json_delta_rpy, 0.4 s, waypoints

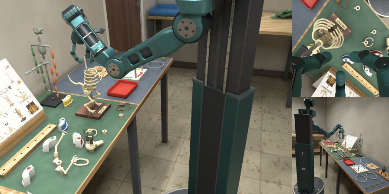R 212 -512 1111, -6 -12 -99, 73 68 -13, 37, tips 0 -26 152, 23 13 152, -23 13 152. Base. Camera 760 601 1592, -54 -68 -50, -77 64 -4

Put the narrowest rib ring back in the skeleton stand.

{"arm": {"position": {"x": 45.0, "y": 39.3, "z": -131.0}, "rotation": {"roll": -8.3, "pitch": -6.1, "yaw": -25.0}, "thumb": {"thumb_x": 0.0, "thumb_y": -0.1, "thumb_z": 0.1}, "index": {"index_x": 0.3, "index_y": -0.1, "index_z": -0.1}, "middle": {"middle_x": 0.1, "middle_y": 0.0, "middle_z": 0.1}}}
